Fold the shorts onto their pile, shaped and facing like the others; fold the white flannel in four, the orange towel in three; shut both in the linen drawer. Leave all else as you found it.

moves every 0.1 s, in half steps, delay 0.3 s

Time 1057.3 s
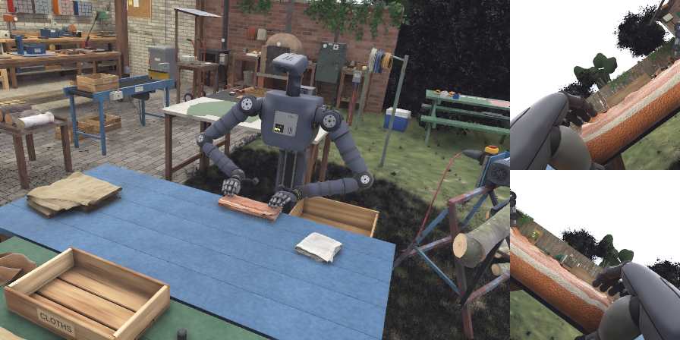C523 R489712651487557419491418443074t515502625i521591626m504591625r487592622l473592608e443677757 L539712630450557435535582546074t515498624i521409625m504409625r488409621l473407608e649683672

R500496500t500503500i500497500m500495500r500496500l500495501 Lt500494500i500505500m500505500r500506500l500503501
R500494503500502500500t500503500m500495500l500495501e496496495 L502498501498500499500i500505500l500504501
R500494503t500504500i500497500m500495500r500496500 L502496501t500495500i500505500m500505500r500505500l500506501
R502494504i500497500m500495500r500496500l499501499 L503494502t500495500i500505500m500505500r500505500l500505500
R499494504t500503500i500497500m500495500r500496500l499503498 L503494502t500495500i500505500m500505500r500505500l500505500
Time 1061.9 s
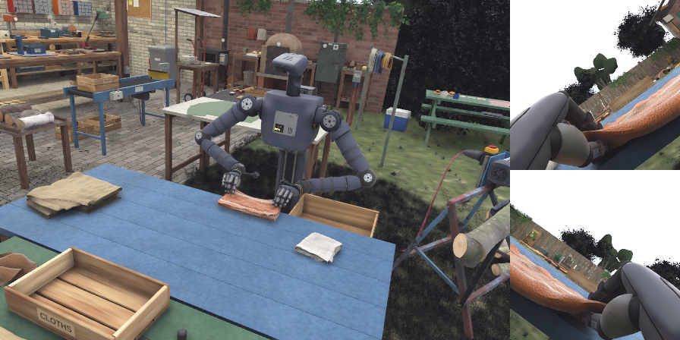C523 R489705654486557419491418443003t515533625i522551626m502552626r488547622l473585610e440673758 L540705631450557435535582545001t515465625i524449626m504449627r487453622l473451609e652681672

R495472489 L495472489t505463482
R495472489 L495472489502500501500e497492483
R494472488 L495472489t506462481i497523489m504512494
R493472485 L495474487t506461481
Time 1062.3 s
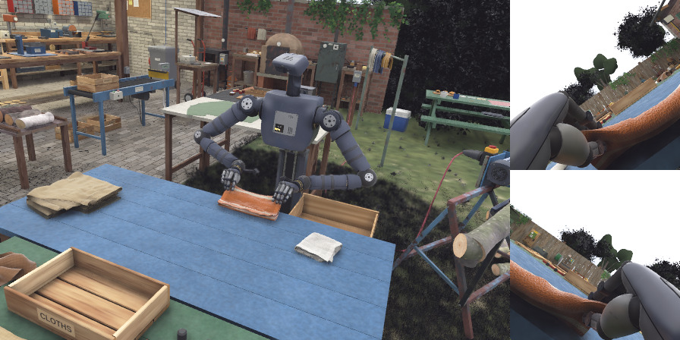C523 R488699651486557419490418443003t515533625i522551626m502552626r488547622l473584610e439672758 L539699629450557435535582545001t514464625i522448626m501449626r487453622l473451609e652680670

R495474487e489486488 L493472485t506461480
R494474488e489486488 L495474487t506460479i497524488
R494472488 L495472489m498514492
R497472491 L496472492t505459478i496525488
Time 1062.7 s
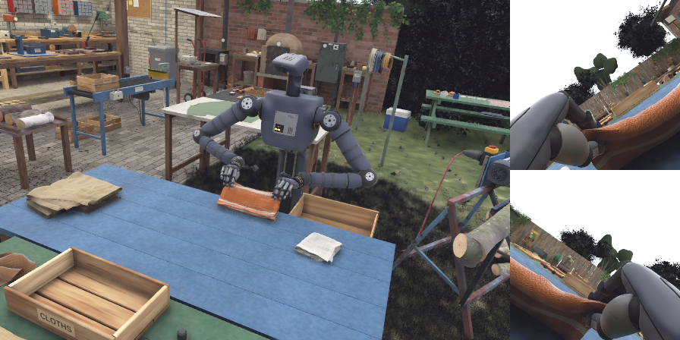C523 R487693649486557419491418443003t515533625i522551626m502552626r488547622l473584610e438670756 L538693627450557435535582546001t515464625i522448626m506448627r487453622l473451609e652678667

R499472494 L499472494t506458477
R498472499 L500472497i497526487
R500470500 L500470500t507456476
R500470500 L500470500t507456475i496526486m504514492
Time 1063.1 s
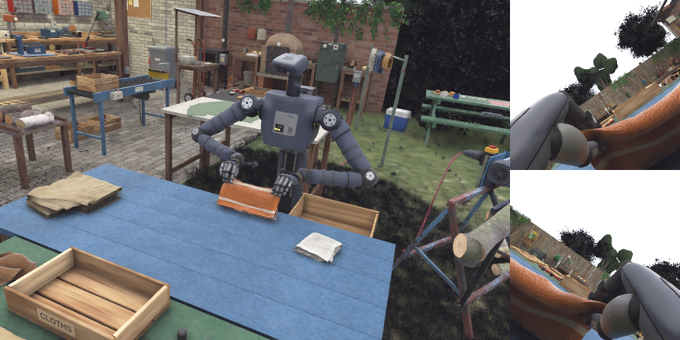C523 R486688646486557419490418443003t515533625i522551626m501552626r488547622l473584610e436668754 L537688624450558435535582546001t514464625i521448626m502449627r487453622l473451609e651677665

R500472500 L500472500t507455475i497527486
R499474502 L500474500t507455474
R500476500 L500478500
R500480500 L500482500i496528486
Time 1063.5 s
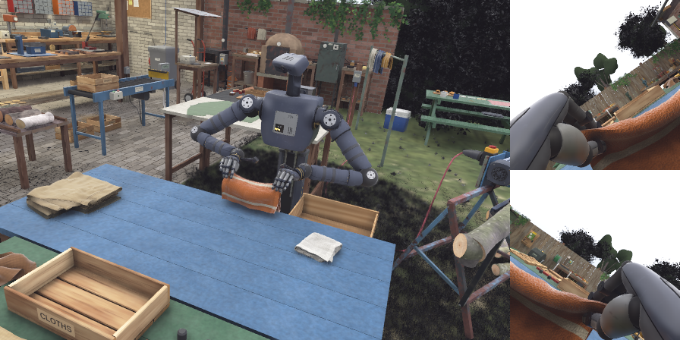C523 R486681646486557419490418443003t515533625i522551626m501552626r488547622l473584610e435666753 L537681624450557435535582546000t514464625i522448626m502449627r487453622l473451609e651676663

R502486501 L500486500e499494492
Le500496493
R500500500
hold
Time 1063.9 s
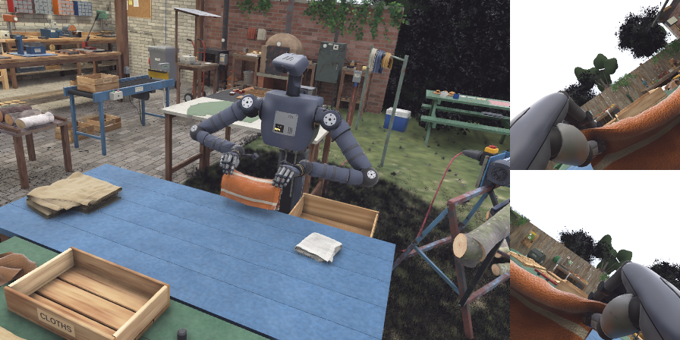C523 R486676646486557419490418443003t515533625i522551626m501552626r488547622l473584610e434665753 L537677624450557435535582546000t514464625i522448626m503449627r487453622l473451609e651675662

hold
hold
B500500504
B500500514
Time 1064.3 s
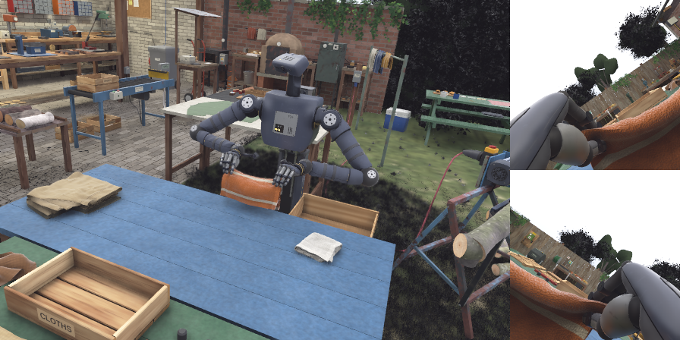C523 R486676646486557419490418443003t515533625i522551626m501552626r488547622l473584610e434665753 L537676624450557435535582546000t514464625i522448626m504449627r487453622l473451609e651674661

B500500527
R501500498500498500500 L503500500 B500500540
R504500498 L504500501 B500500550
L504500501500498500500 B500500559
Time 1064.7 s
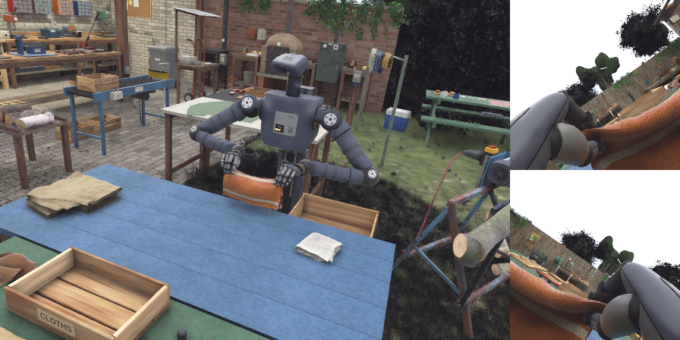C523 R487676645487557419491418443003t515533625i522551626m501552626r488547622l473584610e434665751 L539676624451557434534582546000t514464625i522448626m504449627r487453622l473451609e652674662

B500500566
B500500572
B500500576
Ri496473486 B500500577
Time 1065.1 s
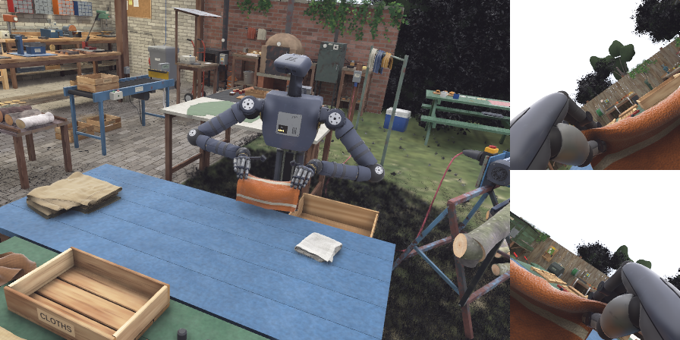C523 R505676634502557418501418443003t515533625i522551626m501552626r488547622l473584610e434665733 L560676621463557427525582551000t514464625i522448626m504448627r487453622l473451609e663674676

B500500576
B500500574
Rm504485492 B500500569
B500500561
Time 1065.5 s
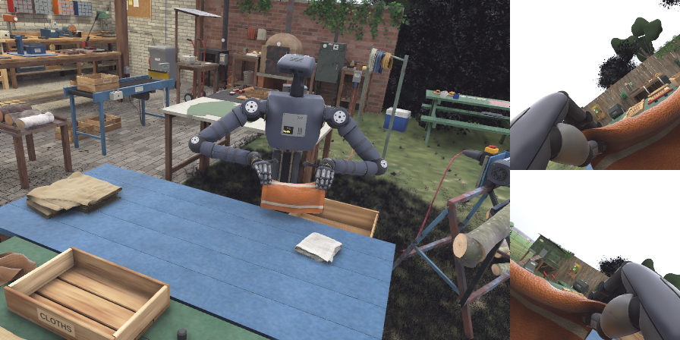C523 R532676624520557421514418444003t515533625i522551626m501552626r488547622l473584610e440665704 L588676624481557420513582556000t514464625i522448626m504448627r487453622l473451609e676674700

B500500552
B500500542
B500500531
L498500499 B500500518
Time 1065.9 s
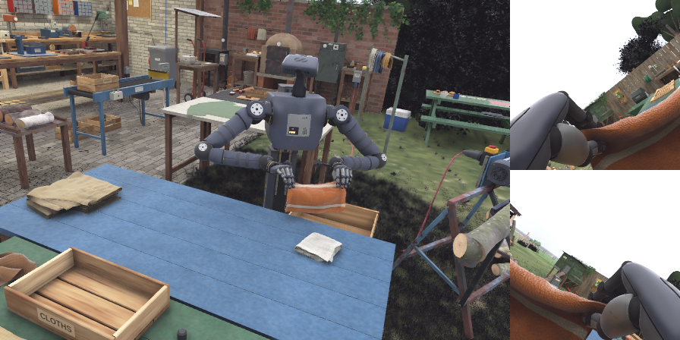C523 R556676620536557426525418448003t515533625i522551626m501552626r488547622l473584610e451665680 L611676631497557418502582557000t514464625i522449626m504448627r487453622l473451609e682674725

R497500500
R496500499 L497500498
hold
hold
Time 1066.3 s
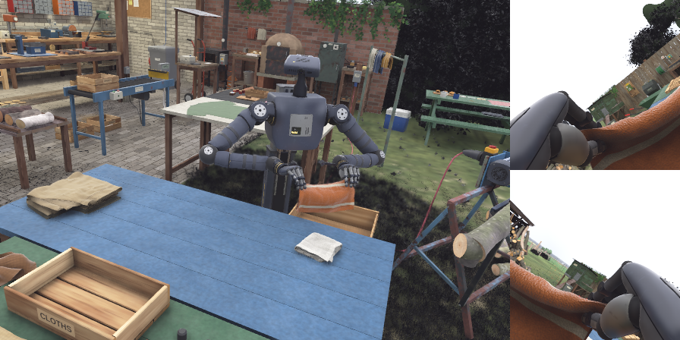C523 R567676620541557429529418451003t516533625i522551626m501552626r488547622l473584610e458665669 L620676636503557418497582557000t513464625i522449626m504448627r487452622l473451609e684674737

hold
hold
hold
R502500504502504501500 L504500498503504500500
R504500508503508502500 L508500496503508500500
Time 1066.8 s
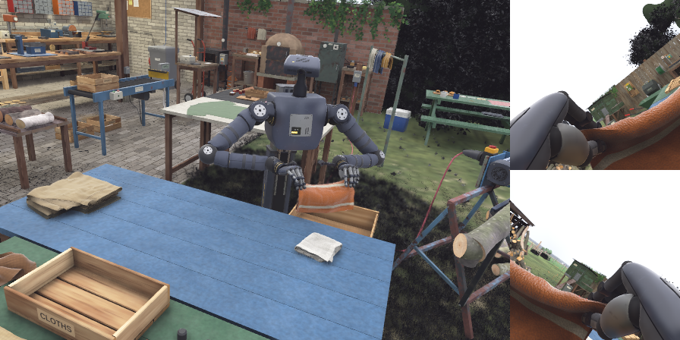C523 R566676620541557429529418451003t516533625i522551626m501552626r488547622l473584610e457665669 L620676635503557418497582557000t513464625i522449626m504448627r487452622l473451609e683675736

R508500513503510502500 L513500492503510500500
R510500517504512501500 L515500489506512499500
R512502518506516502500 L517500485507516500500
R512502518507518505500 L517502485507518500500
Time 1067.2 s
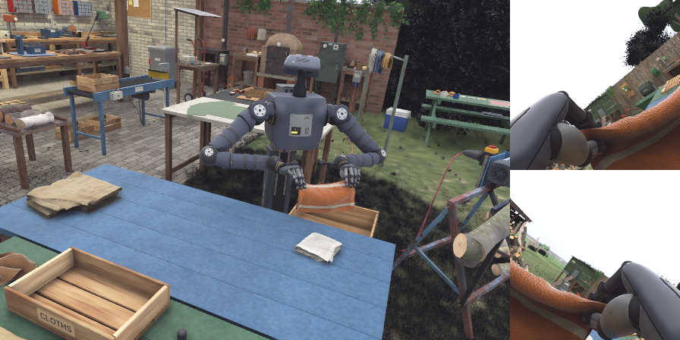C523 R566676621538559429528419448003t516533625i522551626m501552626r488547622l473584610e459666669 L620676635500558419500581558000t514464625i522449626m504448627r487452622l473451609e685673737

R513502519507518505500 L517502485507518500500
R512504521508518503500 L516504484507518497500t508454474m502516491
R512506521506518502500t506546475 L517504483507518497500
R513506519506518502500 L515506481508518499500
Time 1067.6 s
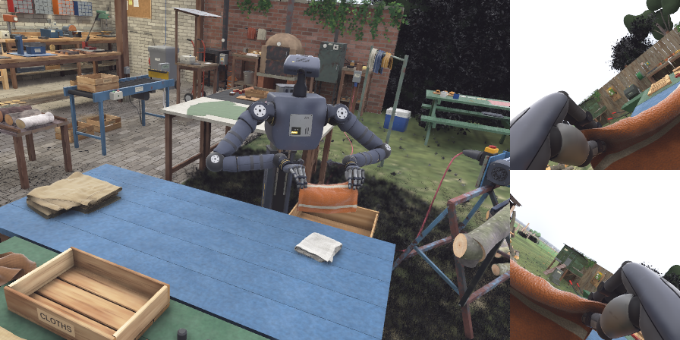C523 R568676624530562427523421443003t515533625i522551626m501552626r488547622l473584610e467673669 L623676632492562422506579561000t514464625i522449626m504448627r487453622l473451609e691665737

R516508519506520502500m504485492e562536502 L514506483507518497500
R516510519508520503500 L514510483507520497500
R517510517509518501500 L513512482507520500500
R516514516507518500500 L511514481506518499500
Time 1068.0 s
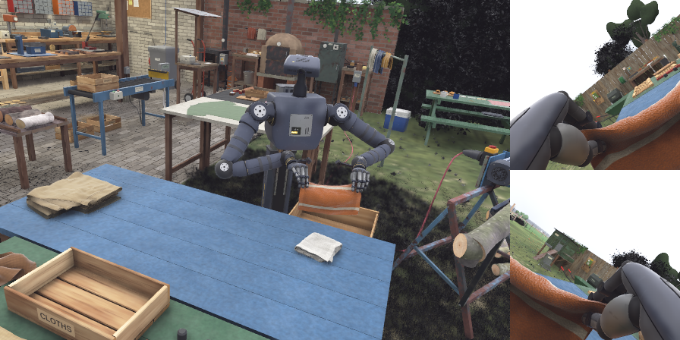C523 R570678628519566427516425436003t515533625i522550626m501552626r488547622l473584610e478682670 L626678628483566427516575564000t514464625i522448626m503448627r487453622l473451609e694659737

R514518515506518502500e553534529 L508518481507518497500
R514522515507518500500e551538545 L508522479508518496500
R514528515507518500500e549538556 L506528477508518496500
R514536515507518500500e547534559 L504536476508518496500
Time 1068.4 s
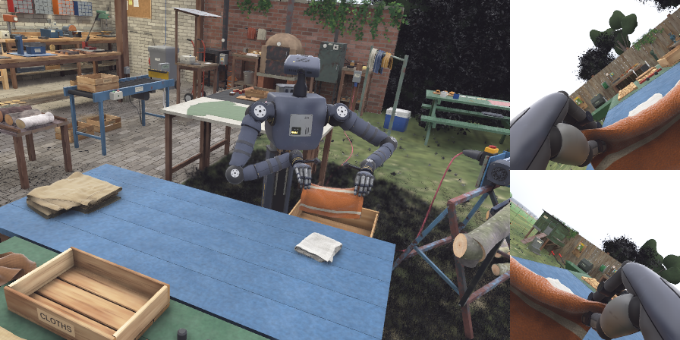C523 R574680632508570429508428431003t516533625i522550626m505553627r488547622l473584610e491689671 L629680625474569433526572565000t514464625i522448626m503449627r487453622l473451609e696655736

R514540512509518501500e541530560 L503540478508516496500t507454474
R511542508508516499500e538524558 L502542480506516495500
R508542503507512500500e523516540 L498542482505514496500
R503542500506510499500e512508521 L497540483505510496500
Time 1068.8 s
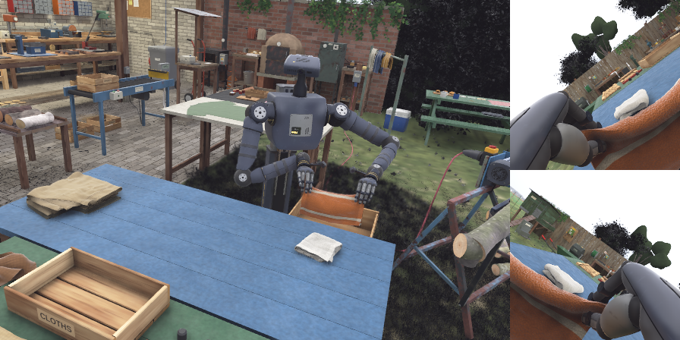C523 R577688636497574433497433426003t516533625i522550626m505553627r488547622l473584610e502697683 L630688619466574442538567564000t514464625i522448626m503449627r487453622l473451609e697652729

R501540496506508499500 L499538484505506496500
R501540496506504499500 L498540486505504496500
R501540496506504499500 L496542488504504498500
R499540494506504499500 L496540488504504498500
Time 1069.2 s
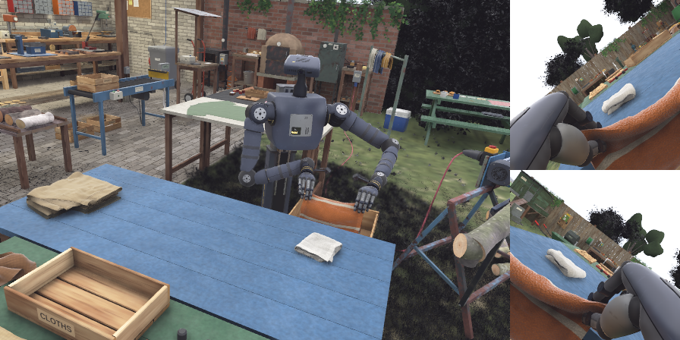C523 R578696637492577437490436423003t516533625i522550626m505553627r488547622l473584610e507701692 L630696616463577448545564563000t514464625i522448626m503449627r487453622l473451609e694654723

R499540492506502499500 L496540488504504498500
R497540491 L495538487502502497500
R494536488503500500500 L494538488502500497500
R494532488503500500500e490498493 L494532488502500497500
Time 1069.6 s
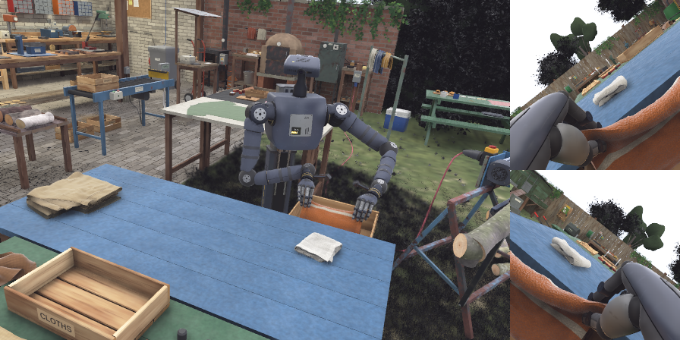C523 R578706635490580441487440421003t515533625i522550626m505553627r488547622l473584610e507701694 L629706613463580452548560564000t514464625i522448626m503449627r487453622l473451609e691658719

R495526489504500498500e490496486 L494526491502500497500
R497518491e491494484 L497518493
R496508495e495496489 L498510496
R497504500502500501500
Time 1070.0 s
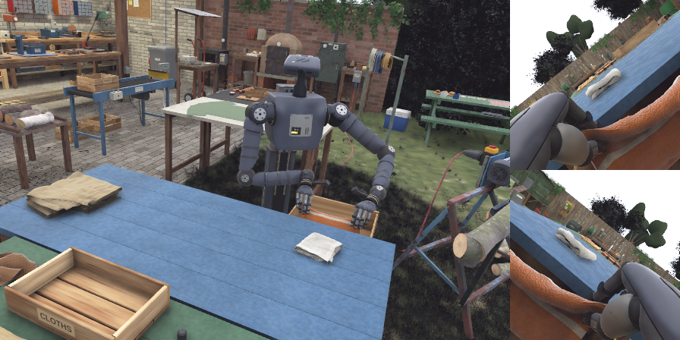C523 R577714633491581442487442420003t515533625i522550626m505553627r488547622l473584610e505701694 L628714610465581454550558564000t514464625i522449626m503449627r487453622l473451609e688662715

hold
hold
hold
hold
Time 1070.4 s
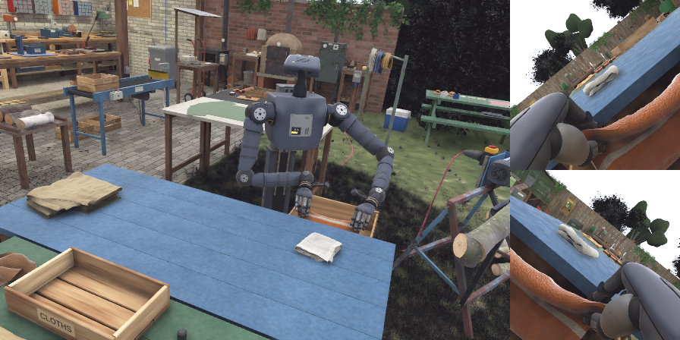C523 R576716632491582443487443419003t515533625i522550626m505553627r488547622l473584610e504700692 L627716610465582454550558565000t514464625i522449626m503449627r487453622l473451609e687663714

R500498500
hold
hold
R500502500 L500502500
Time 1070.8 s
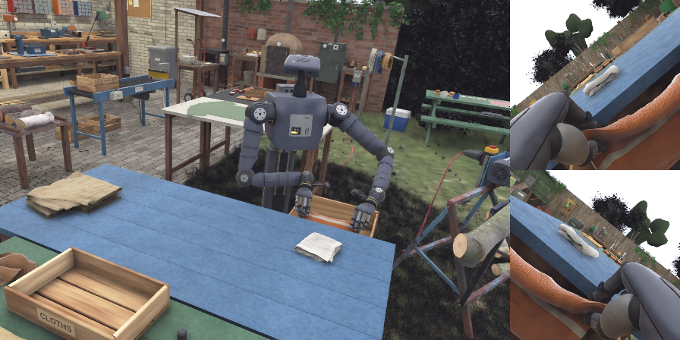C523 R576716632491582444487443419003t515533625i522550626m505553627r488547622l473584610e504700692 L627716610465582454550558565000t514464625i522449626m503449627r487453622l473451609e687663714

R500506500 L500506500
R500510500 L500510500503500500500
R500510500 L500510500
R500510500 L498510499
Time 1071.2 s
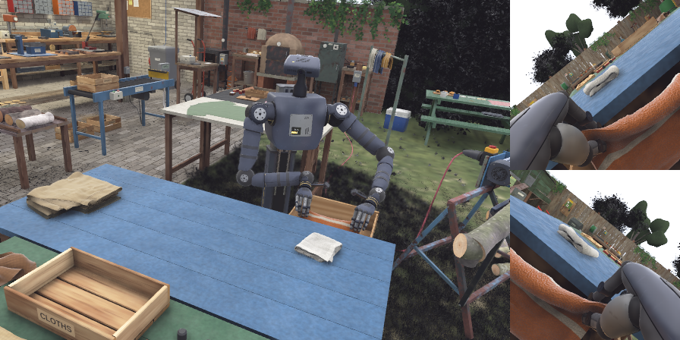C523 R576716632491582444487443419003t515533625i522550626m505553627r488547622l473584610e504700692 L628716610465582454550558565000t514464625i522449626m503449627r487453622l473451609e687663714

R500510500 L500512500
R500512500 L500510500
R500512500 L500510500
R500512503501500498500 L500512503501500498500
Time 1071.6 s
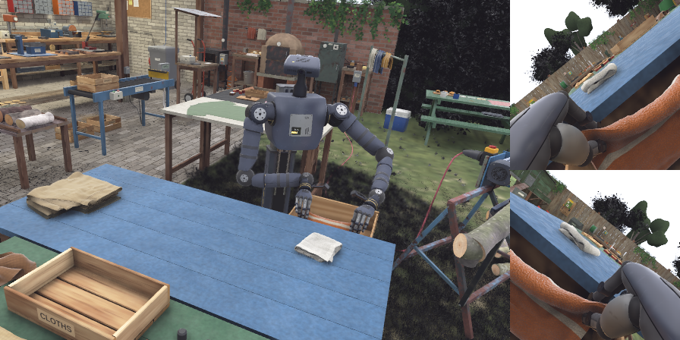C523 R576718632491582444487443419003t515533625i522550626m505553627r488547622l473584610e504701692 L627718610465582455550557565000t514464625i522449626m503449627r487453622l473451609e686664714

R500510503 L500512503
R500510503503500500500 L502510504501500498500
R502508504 L502508504503500500500
R503508507503500500500 L504508505
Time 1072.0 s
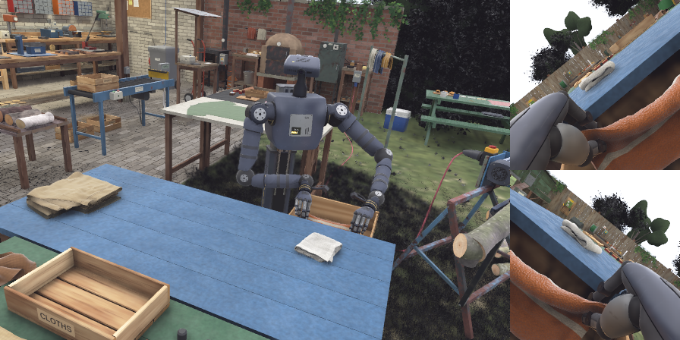C523 R576720632491582444486443419003t515533625i522550626m505553627r488547622l473584610e504701693 L627720610465582455550557565000t514464625i522449626m503449626r487453622l473451609e685665714

R503508507 L503508507501500498500
R503508507503500500500 L504508508502500497500
R503508507 L504506508
R503508507503500500500 L503506507
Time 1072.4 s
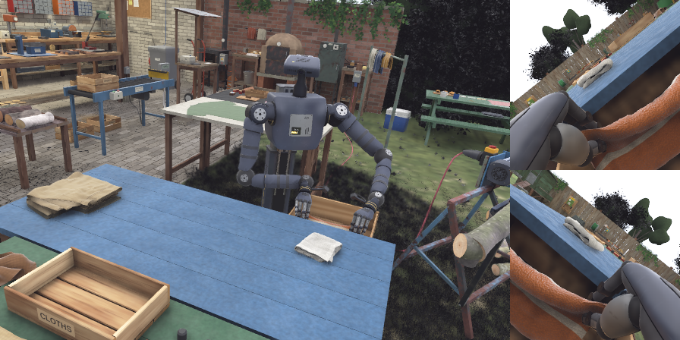C523 R577723633491583445486444418003t515533625i522550626m505552627r488547622l473584610e504701694 L628723611466583456550555566000t514464625i522449626m503449626r487453622l473451609e685666714

R503508509 L501508508501500498500
R503506509 L501508508
R504506508503500500500 L504508508503500500500
R503508507 L504508508503500500500
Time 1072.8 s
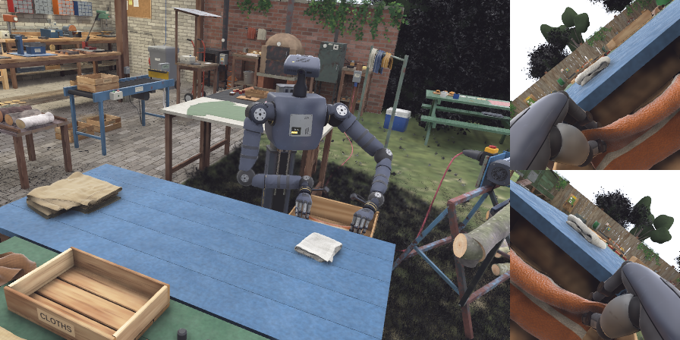C523 R578725635492584446486446417003t515533625i522550626m505552627r488547622l473584610e505701695 L629724612467584457551554567000t514464625i522449626m503449626r487453622l473451609e685666715

R503508507503500500500 L503508507502500497500
R503508507503500500500 L501508508
R503508507503502500500 L503506507504500498500
R503508507503500500500 L504508508
